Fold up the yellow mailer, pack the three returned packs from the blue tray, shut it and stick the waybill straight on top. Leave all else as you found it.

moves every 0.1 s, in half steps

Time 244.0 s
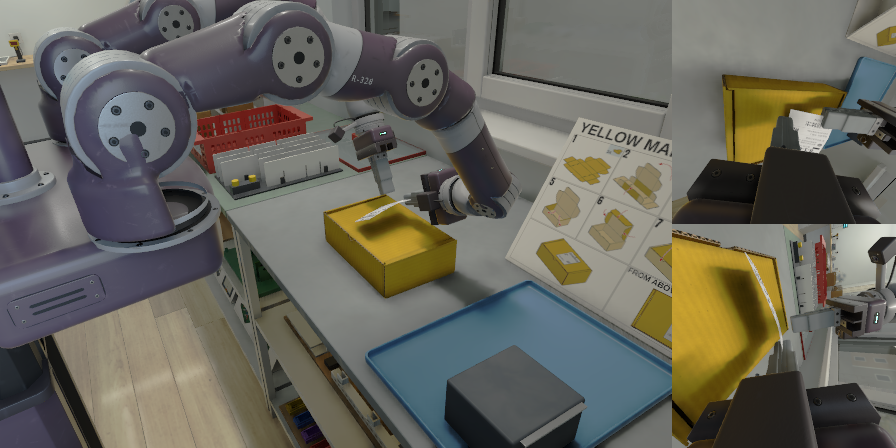C528 R533605467455540580480408534000e519533397 L522608479522588459541453422000e467509477

R500534500 L524528452
R499518498 L515526467
R497506497500502500516 L503522486
R498500500 L498514500
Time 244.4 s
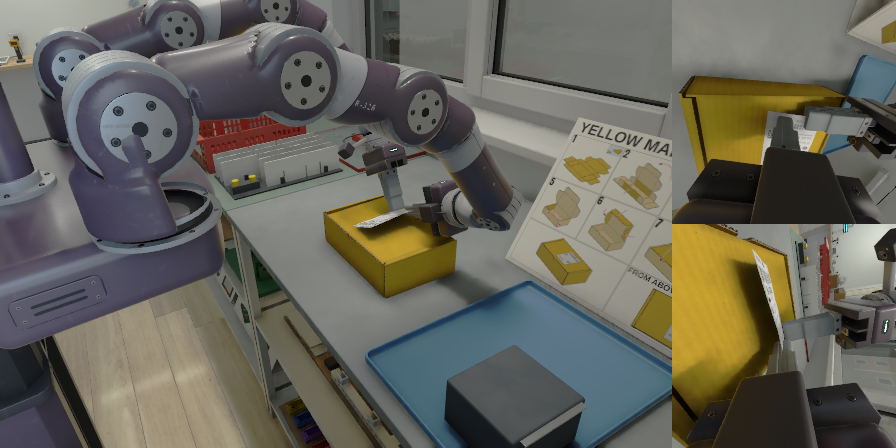C528 R533611467453539579480408534005e519539397 L526615471522588459541453422000e470514473

R498502501 L498510501
L498510500
R500500494 L499508498
R514498468 L496506499
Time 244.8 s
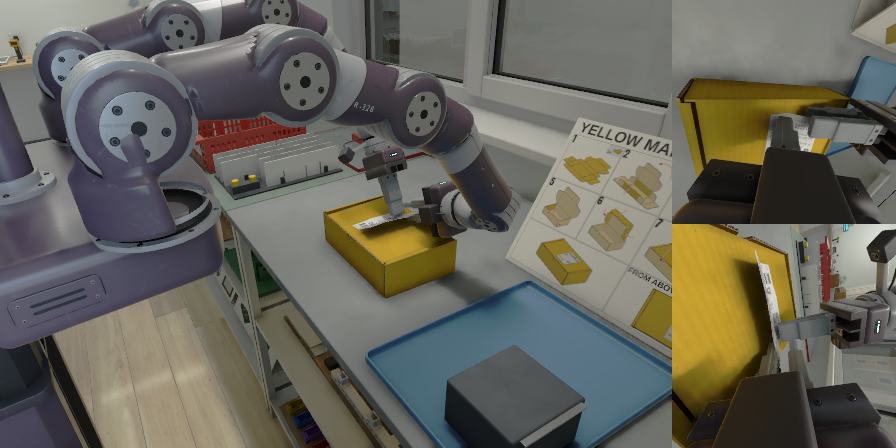C528 R533612468453539579480408534016e519540397 L526617471522588459541453422000e471515473

R526498447 L496508499
R520498460
R506500485
R498500500500498500500
